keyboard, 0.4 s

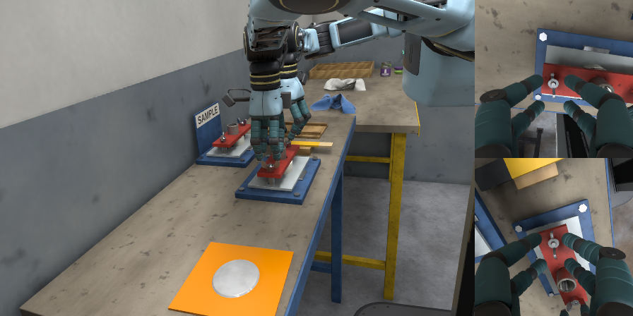R 96 279 849, 0 100 1, 77 0 -64, 23, tips 19 -22 131, 19 17 130, -19 21 131, -19 -17 130. L 42 275 717, 0 100 0, 26 0 97, 24, tips 19 20 131, 19 -20 131, -19 -20 131, -19 21 131. Base. Camera 378, -4 37 93, 100 10 0

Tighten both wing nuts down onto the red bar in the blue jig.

R> r3 q2 thumb 0 1 0 middle 0 -1 0
